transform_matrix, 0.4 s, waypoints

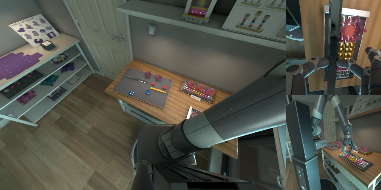R 194 -344 99, 16 -8 -98, 87 -46 18, 18, tips 0 -23 158, 30 96 176, 0 18 160, -30 106 172. Camera 9 157 825, 53 0 -85, 1 -100 0
matrix: 0.464 0.871 0.160 0.194 0.886 -0.458 -0.075 -0.344 0.008 0.177 -0.984 0.099; gripper: 0.018; thumb: 0.000 -0.023 0.158; index: 0.030 0.096 0.176; middle: 0.000 0.018 0.160; ring: -0.030 0.106 0.172

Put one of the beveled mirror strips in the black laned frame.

matrix: 0.472 0.865 0.168 0.178 0.882 -0.464 -0.085 -0.356 0.004 0.188 -0.982 0.047; gripper: 0.003; thumb: 0.000 -0.015 0.154; middle: 0.000 0.006 0.154; ring: -0.030 0.108 0.170
